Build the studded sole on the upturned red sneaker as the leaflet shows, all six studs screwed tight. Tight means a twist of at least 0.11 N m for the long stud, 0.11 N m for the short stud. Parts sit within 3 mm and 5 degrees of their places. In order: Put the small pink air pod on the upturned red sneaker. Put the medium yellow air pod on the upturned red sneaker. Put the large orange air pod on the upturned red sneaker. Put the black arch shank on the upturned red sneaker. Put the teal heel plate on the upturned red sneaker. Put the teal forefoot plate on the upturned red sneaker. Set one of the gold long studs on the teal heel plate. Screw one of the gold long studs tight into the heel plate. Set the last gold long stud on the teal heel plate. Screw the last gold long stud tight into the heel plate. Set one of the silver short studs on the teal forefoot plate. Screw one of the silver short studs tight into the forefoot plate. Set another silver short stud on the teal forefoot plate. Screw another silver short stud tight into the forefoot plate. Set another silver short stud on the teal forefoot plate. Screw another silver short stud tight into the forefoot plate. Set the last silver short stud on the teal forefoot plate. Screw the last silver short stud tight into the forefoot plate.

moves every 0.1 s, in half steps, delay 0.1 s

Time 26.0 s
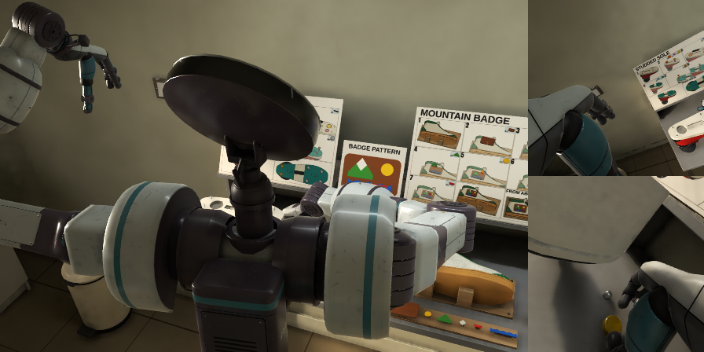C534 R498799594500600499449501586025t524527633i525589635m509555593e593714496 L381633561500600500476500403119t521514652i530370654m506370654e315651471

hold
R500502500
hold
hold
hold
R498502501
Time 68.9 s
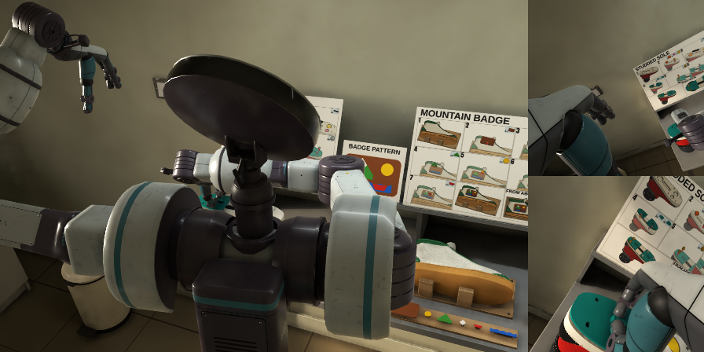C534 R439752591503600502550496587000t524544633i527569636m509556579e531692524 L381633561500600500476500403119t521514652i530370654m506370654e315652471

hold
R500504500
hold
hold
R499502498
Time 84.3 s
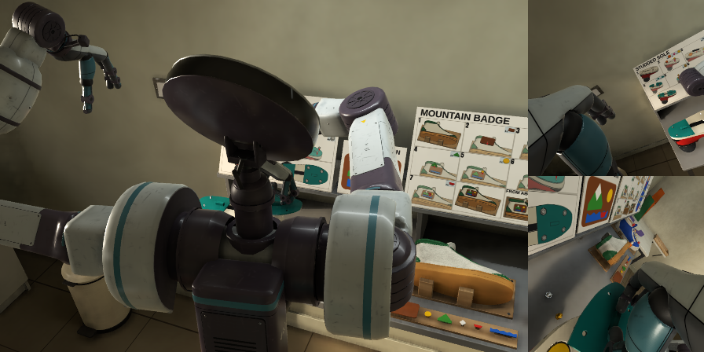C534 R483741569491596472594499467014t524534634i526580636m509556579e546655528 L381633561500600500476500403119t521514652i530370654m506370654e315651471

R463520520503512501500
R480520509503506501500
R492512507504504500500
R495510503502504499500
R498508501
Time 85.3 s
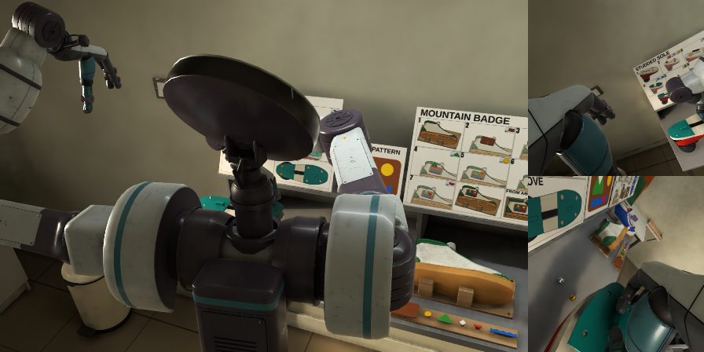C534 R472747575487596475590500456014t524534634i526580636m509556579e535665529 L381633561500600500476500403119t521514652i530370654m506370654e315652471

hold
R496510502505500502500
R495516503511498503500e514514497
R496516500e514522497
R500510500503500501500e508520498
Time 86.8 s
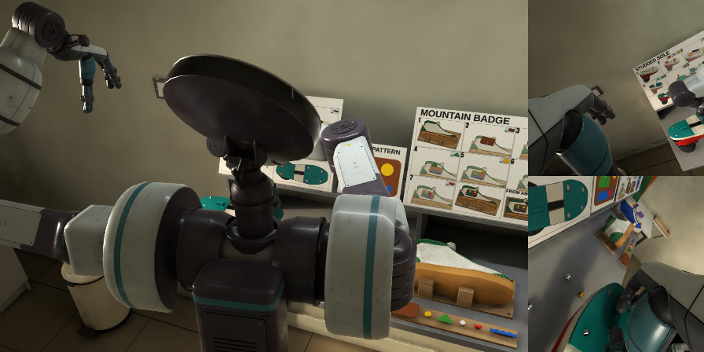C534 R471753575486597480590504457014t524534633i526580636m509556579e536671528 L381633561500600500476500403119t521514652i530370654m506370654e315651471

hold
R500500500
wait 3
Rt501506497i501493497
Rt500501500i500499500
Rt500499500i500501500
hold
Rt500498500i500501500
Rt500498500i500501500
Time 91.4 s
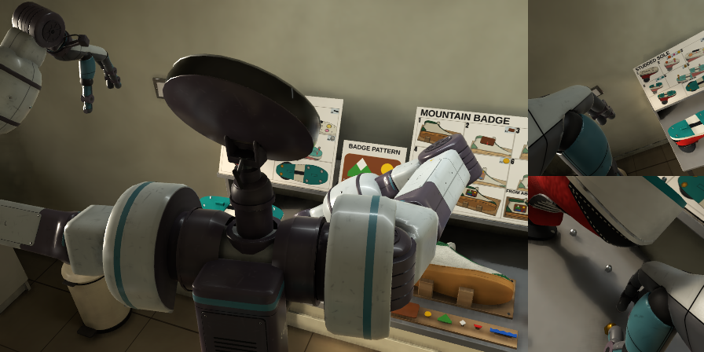C534 R502798570500600500492500600014t524534633i526582635m509555593e594678510 L381633561500600500476500403119t521514652i530370654m506370654e315651471

hold
R504514498498498501500
R506528494
R506534494500498500500
R502530499e496520497
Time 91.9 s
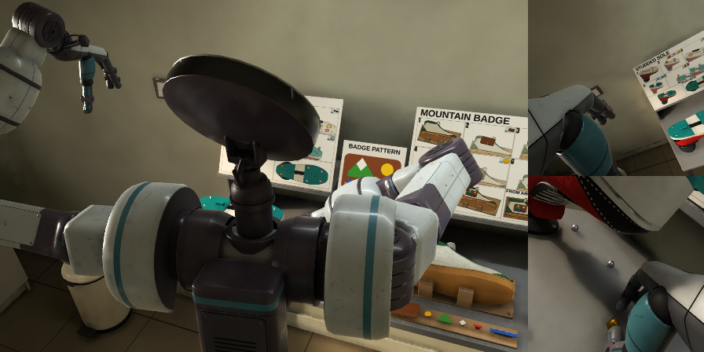C534 R503802569500600499491501600014t524534633i526582635m509555593e594680509 L381633561500600500476500403119t521514652i530370654m506370654e315651471

R500518500e496510500
Re498502501
Ri500501501
hold
R500502500t500502500i500499501
Rt500505500i500496500
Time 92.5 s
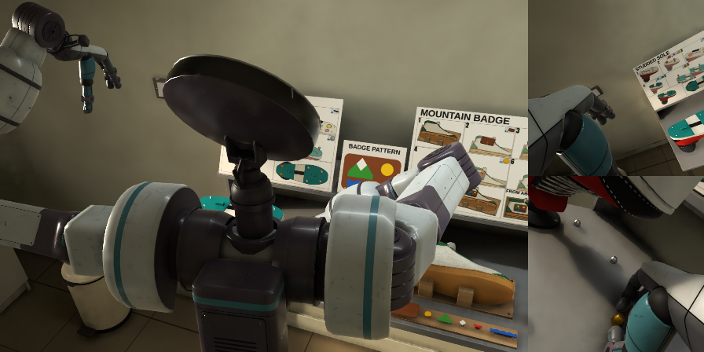C534 R503805569500600500491500600014t524534633i526582635m509555593e593683509 L381633561500600500476500403119t521514652i530370654m506370654e315651471

Ri500495500
hold
Ri501496501
Rt500501500i501496501
Rt500501500i501496501
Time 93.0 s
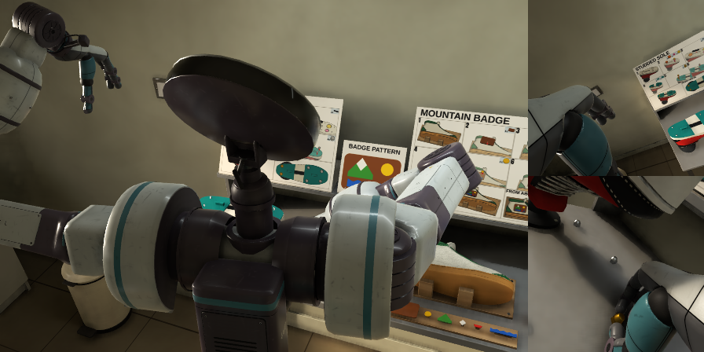C534 R503806570500600500491500600006t524539633i527576635m509555593e593683509 L381633561500600500476500403119t521514652i530370654m506370654e315651471

Rt500503500i500499500
Rt500500499m500500499
Rt500502499i500498499m500500497
Rt500504498i500495498m500499496
Rm500500496
Rt501505498i501495498m500500496
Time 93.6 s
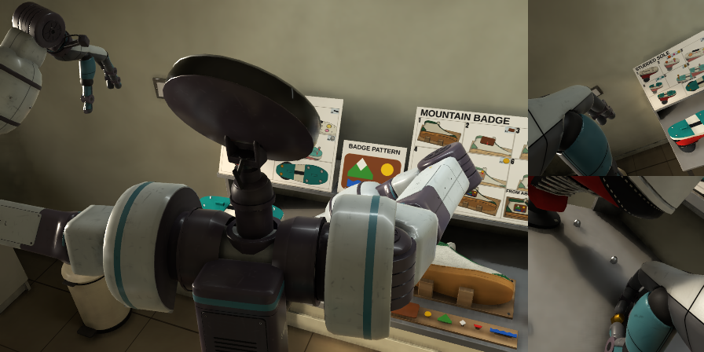C534 R503806569500600500491500600004t524540633i527574635m509554590e593683509 L381633561500600500476500403119t521514652i530370654m506370654e315651471

Rm500500496
Rm500500496
Rm500500496
hold
R500498500m500500496
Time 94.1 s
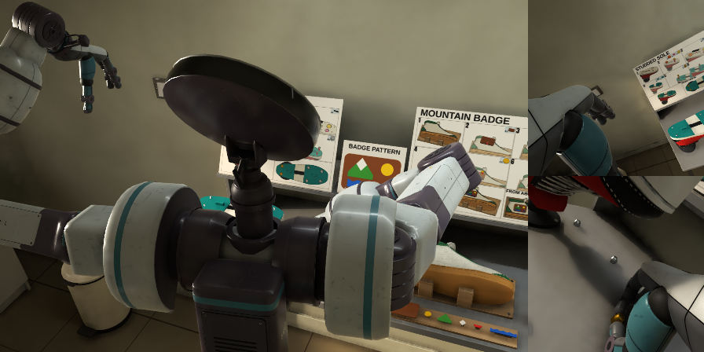C534 R503806569500600500491500600003t524540632i527573635m509554584e593683509 L381633561500600500476500403119t521514652i530370654m506370654e315651471

R501488502499498503500
R504472507500496504500
R506446515500492504500m500501498e519454497
R507422521499488507500e521430500
R502402533499484507500e515408503
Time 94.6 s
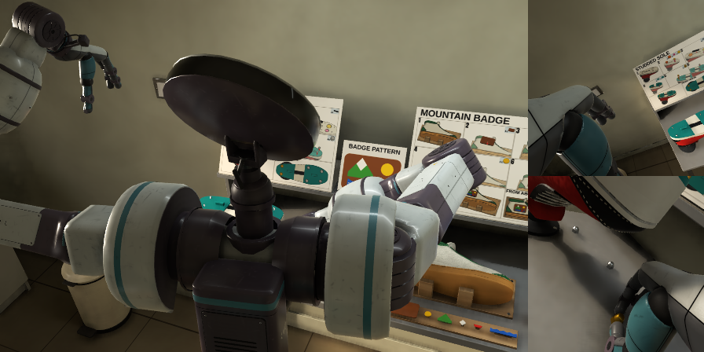C534 R504800571497600500487500599003t524540632i527573635m509555580e596678508 L381633561500600500476500403119t521514652i530370654m506370654e315651471

R492394541497478504500e503396510
R482386551498476501500e482384517
R472390554497474499500e473396517
R465392558499474498500e467410515
R458398557499476498500e466430514
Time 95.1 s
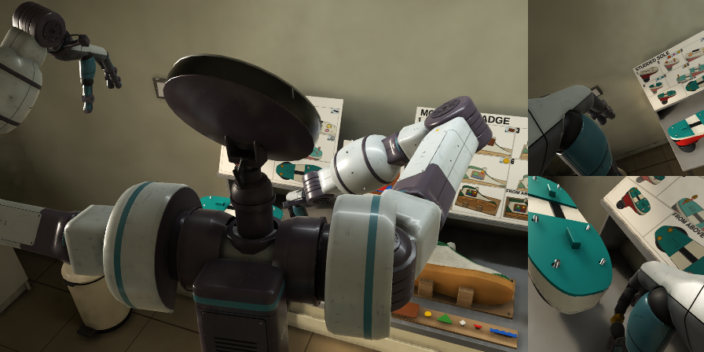C534 R501771582495600499468500595004t524541632i527573635m509556579e595652511 L381633561500600500476500403119t521514652i530370654m506370654e315651471

R442406552501478497500e451436520
R424418544502480499500e432438526
R402442529502486499500e436484528
R385460515502490499500e452540529
R377482501499492498500e444552531
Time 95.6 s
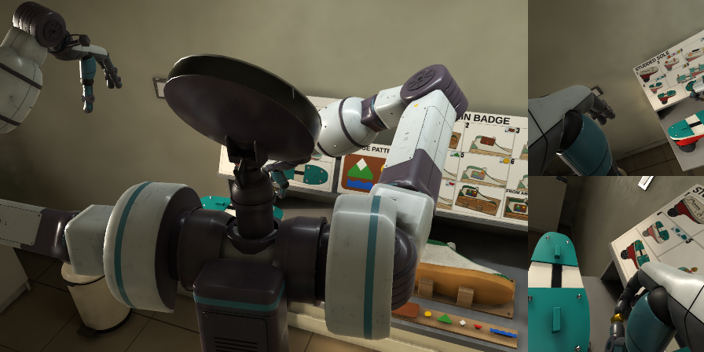C534 R483748595497600499451499587004t524541632i527573635m509556579e581637517 L381633561500600500476500403119t521514652i530370654m506370654e315651471

R379486500502494499500e424526532
R377484496503496501500e409506529
R376496490502496499500e405510527
R377500492502494499500e404516525
R385506494502494499500e420550521
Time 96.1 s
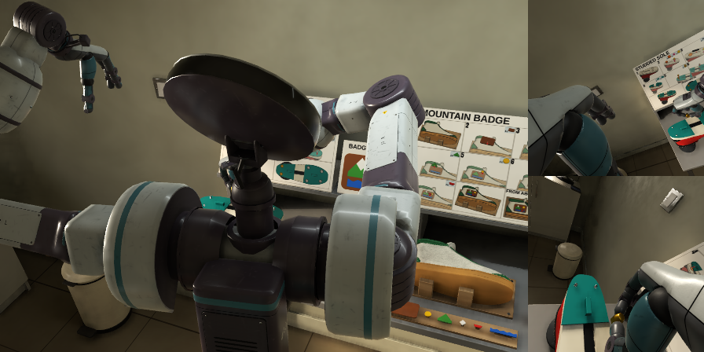C534 R450744594498600498446500584004t524541632i527573635m509556579e560644525 L381633561500600500476500403119t521514652i530370654m506370654e315651471

R409518495502496499500e449586514
R437526498502496499500e467592507
R463522499e482570501
R481514499503498501500e492544498
hold
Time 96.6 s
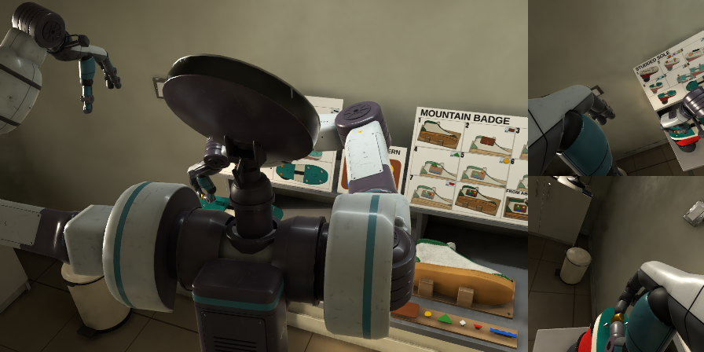C534 R427748593500600498442501582004t524541632i527573635m509556579e545662528 L381633562500600500476500403119t521514652i530370654m506370654e315651471

R499504498
hold
hold
hold
R500500500
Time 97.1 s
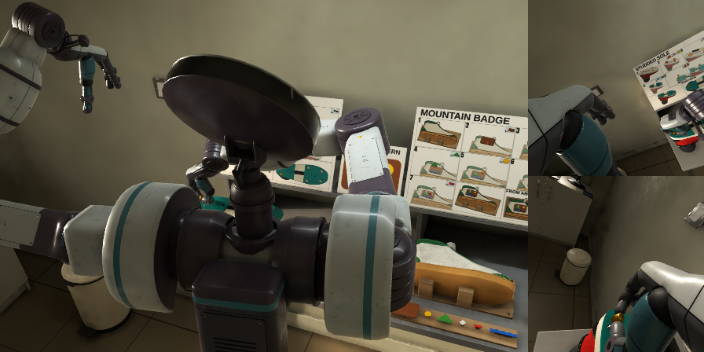C534 R427749593499600499442500581004t524541632i527573635m509556579e545664528 L381633561500600500476500403119t521514652i530370654m506370654e315651471

R501504497
R502512495e508522498
R503514494e510534497
R503514496e507534496
R501508502e503526496
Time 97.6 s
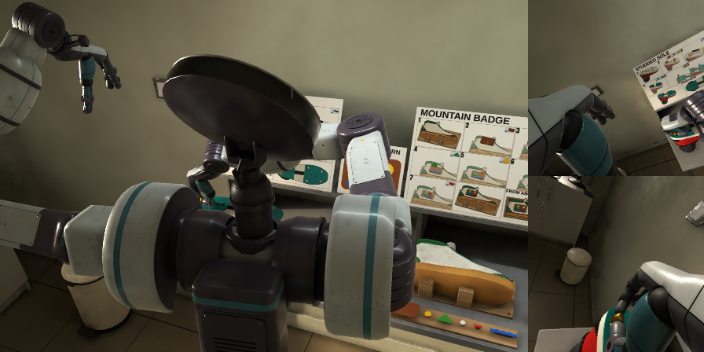C534 R427752592499600499442500581004t524541632i527573635m509556579e546668528 L381633561500600500476500403119t521514652i530370654m506370654e315651471

R499508503e501526497
R500506500e503528496
R502502499e506526494
R501502497e504524495
R500504500e503526496
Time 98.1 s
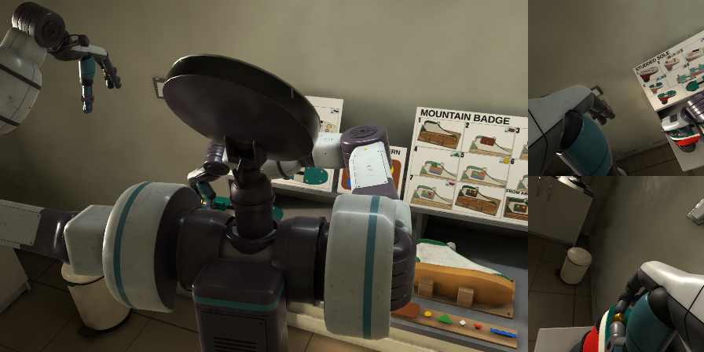C534 R427753592499600499442500581004t524541632i527573635m509556579e547675526 L381633561500600500476501403119t521514652i530370654m506370654e315651471

R500506500e502526495
R500506500e502526495
R500504500e500520496
hold
R500500500502500499500
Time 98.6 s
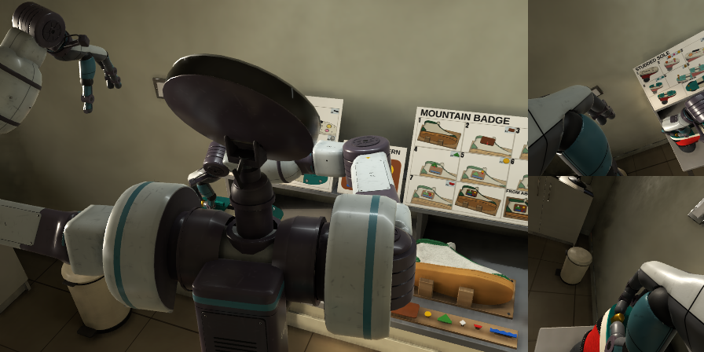C534 R427754592499600499442500581003t524541632i527573635m509556579e548682525 L381633561500600500476500403119t521514652i530370654m506370654e315651471

hold
hold
R500500500500504500500t500502500i500497499e501512497
R500500500500508500500t501500500i500499500e500522496
R500500500500510500500t500499500i500501500e497524495
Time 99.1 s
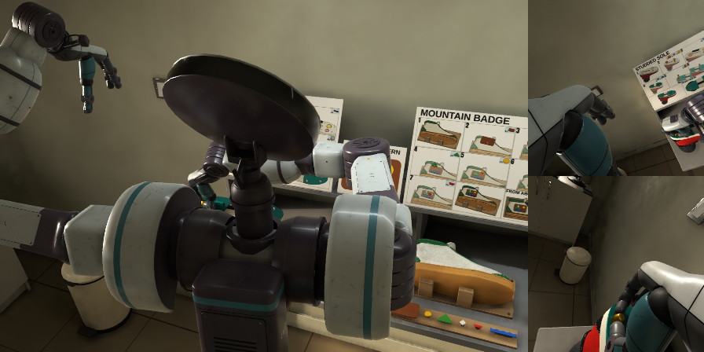C534 R427754592500600500443500582004t524541632i527573635m509556579e548683525 L381633561500600500476500403119t521514652i530370654m506370654e315651471

R500498500500508500500e497522495
R500490500500502500500t500499500i500502500
R501484497500496500500i500501500
R502486499m500500501
Ri500501500m500499506
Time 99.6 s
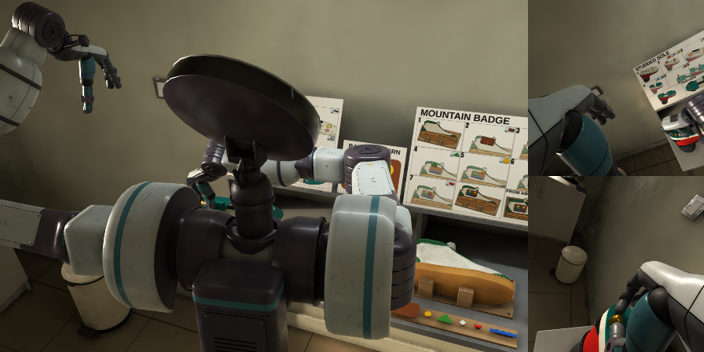C534 R427752592499600500446500584006t524539633i527575635m509556579e548686524 L381633561500600500476500403119t521514652i530370654m506370654e315651471

Ri500502500m500500507
Rm500500507
Rt500502500i500498500m500500509
Rt500505500i500495500
hold
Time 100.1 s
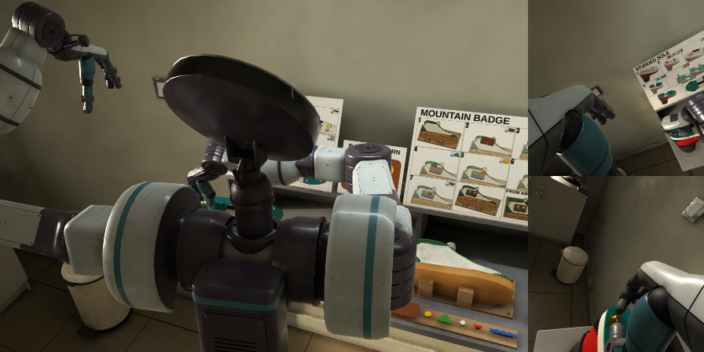C534 R427751592499600500445500584006t524539633i527577635m509555588e548686524 L381633561500600500476500403119t521514652i530370654m506370654e315651471

Ri500495500
Rt500503500i501495500
Rt500502501i500501500
R499500498t500499500i500499499
Rt500501499i500497498m500500498
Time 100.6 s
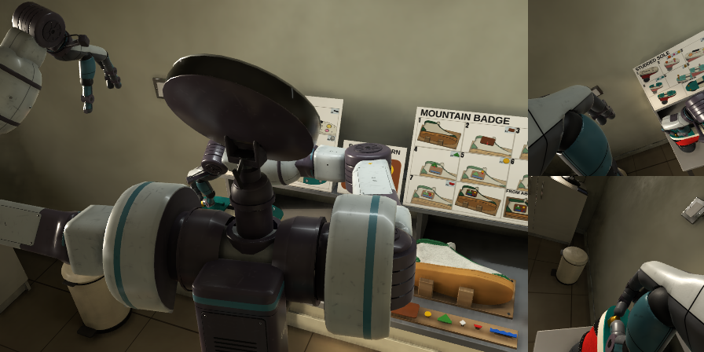C534 R427751592499600500445500584000t524544633i527572636m509555593e548686524 L381633561500600500476500403119t521514652i530370654m506370654e315651471

Rt500503498i501494498m500499496
hold
Rt500504498m500500496
Ri501494497m500500496
Rm500500496
Rt501504498m500500496
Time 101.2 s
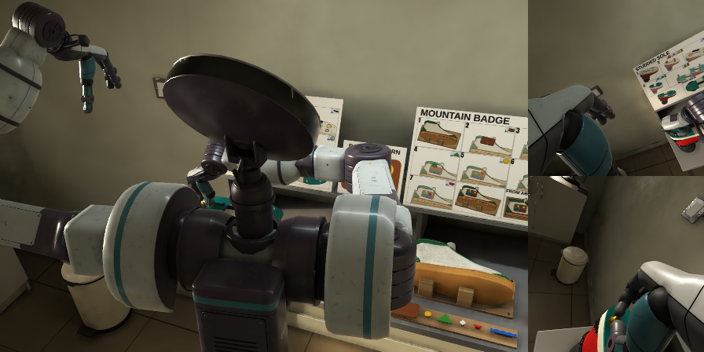C534 R427751592499600500445500584000t524543633i527572636m509554587e548686524 L381633561500600500476500403119t521514652i530370654m506370654e315651471

hold
Rm500500496
hold
Rm500501497
hold
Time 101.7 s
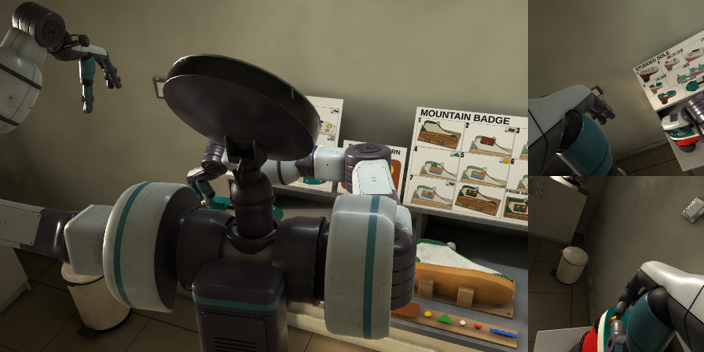C534 R427751592499600500445500584000t524543633i527572636m509554581e548686524 L381633561500600500476500403119t521514652i530370654m506370654e315651471

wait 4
Rt500502499i500498499m500500502
Rt500496500i501504500m500500503
Rt498495500m500500504
R500500500t494497500i505503500
Rt490502500i509498500m500500503
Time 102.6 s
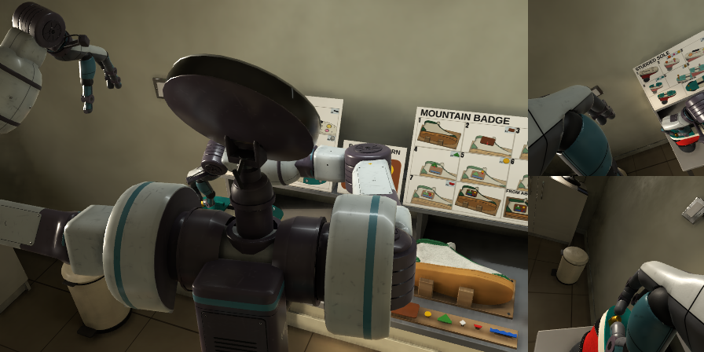C534 R427751592499600500445500584005t523540633i528575636m509555583e548686524 L381633561500600500476500403119t521514652i530370654m506370654e315651471

Rt489506500i510495500
Rt493506500i507494500m500500502
Rt498506499i501494499
Rt504507499i497493498m500500501
Rt506507499i495493498m500500501
